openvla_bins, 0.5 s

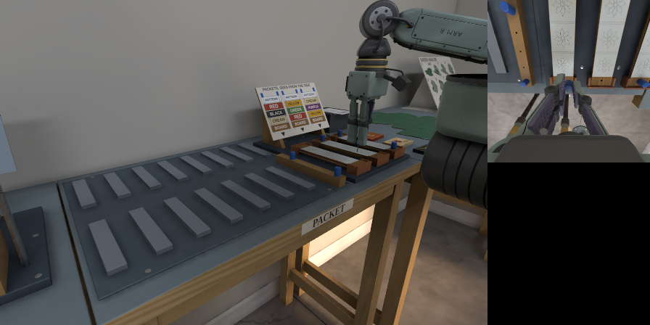R 279 -64 652, 0 94 35, 79 -22 57, 12. Base. Camera 260, -1 -93 -36

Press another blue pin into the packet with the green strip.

174 128 155 128 128 128 1 128 128 128
